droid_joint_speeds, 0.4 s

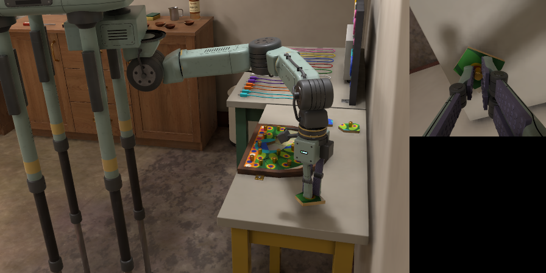R joints 3 97 89 81 -96 -92 -50, 652 -411 66, 0 0 -100, 56 83 0, 10. Torso joints 615. Base. Camera 447 -1404 707, -4 90 -44, 100 2 -5

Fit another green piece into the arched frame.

[-0.73, 0.03, -0.08, 0.68, -0.05, 0.01, -0.39, 1.00, 0.000, 0.000, 0.000, 0.000]
